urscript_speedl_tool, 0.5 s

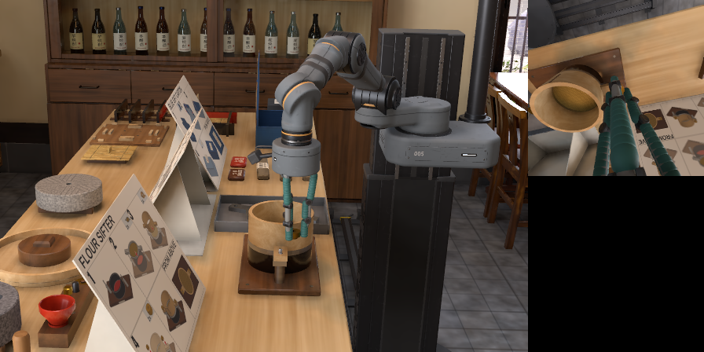R 78 631 1480, 1 100 0, 48 0 -88, 27. Base. Camera 772, 1 32 95, 100 -2 0

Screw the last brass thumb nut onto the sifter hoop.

speedl(in_tool([-0.037, -0.029, -0.013, 0.00, 0.00, 0.22]), a=5)
rq_move(216)
set_base([0.000, 0.000, 0.000])
